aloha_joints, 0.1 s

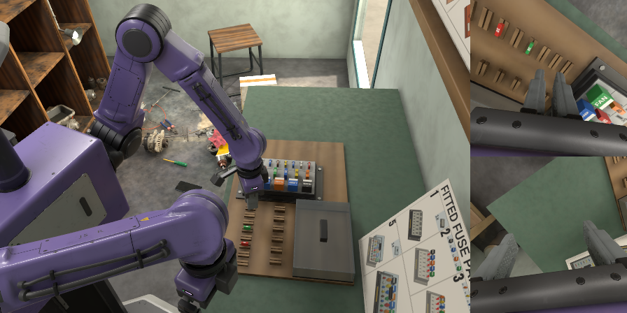R joints 140 6 55 78 115 98 -158, 489 2 293, 0 0 -100, 0 100 0, 94. L joints 161 10 -19 130 3 -35 35, 371 361 89, 0 0 -100, -67 75 0, 15. Torso joints 748. Base. Camera 701 -223 905, -39 61 -69, 88 47 -7
[2.816, 0.171, -0.330, 2.260, 0.055, -0.605, 0.603, 0.16, 2.448, 0.097, 0.957, 1.367, 2.011, 1.711, -2.758, 1.00, 0.748, 0.000, 0.000, 0.000]

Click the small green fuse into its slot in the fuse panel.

[2.766, 0.166, -0.230, 2.273, -0.009, -0.545, 0.523, 0.16, 2.447, 0.097, 0.957, 1.365, 2.011, 1.711, -2.759, 1.00, 0.748, 0.000, 0.000, 0.000]
